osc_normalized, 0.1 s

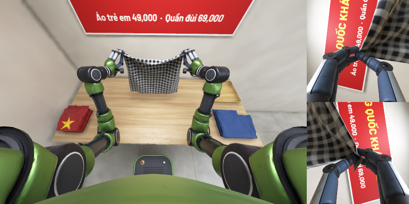R 659 -182 1373, 89 42 18, -17 -7 98, 0, tips 0 -4 141, 12 3 144, -12 5 143. L 659 180 1371, 89 -42 17, 15 -8 -99, 0, tips 0 4 141, 12 -6 144, -12 -5 144. Base. Head 0 57. Camera 103 -2 1719, 54 0 -84, 0 -100 0

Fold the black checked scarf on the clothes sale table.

[-0.001, -0.003, 0.000, 0.000, 0.000, 0.000, 0.99, 0.000, 0.000, 0.000, 0.000, 0.000, 0.000, 0.000, 0.000, 0.000, -0.001, -0.003, 0.001, 0.000, 0.000, 0.000, 1.00, 0.000, 0.000, 0.000, 0.000, 0.000, 0.000, 0.000, 0.000, 0.000, -0.053, -0.130, -0.001, 0.000, 0.000]
